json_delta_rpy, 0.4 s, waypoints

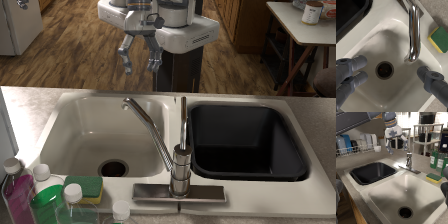R 564 49 499, -12 99 -8, 99 12 1, 126, tips 0 -75 146, 12 74 147, -12 74 147. L 544 522 423, 21 28 -94, 98 -5 20, 65, tips 0 42 146, 12 -40 147, -12 -40 147. Camera 1065 1118 837, -60 -56 -58, -71 71 4

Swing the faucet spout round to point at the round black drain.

{"right": {"position": {"x": -0.3, "y": 0.1, "z": 0.3}}, "left": {"position": {"x": -8.1, "y": -6.9, "z": 3.6}, "rotation": {"roll": -0.2, "pitch": 0.2, "yaw": 0.0}, "grip": 0.53, "thumb": {"thumb_x": 0.0, "thumb_y": 0.5, "thumb_z": 0.0}, "index": {"index_x": 0.0, "index_y": -1.5, "index_z": 0.0}, "middle": {"middle_x": 0.0, "middle_y": -0.8, "middle_z": 0.0}}}
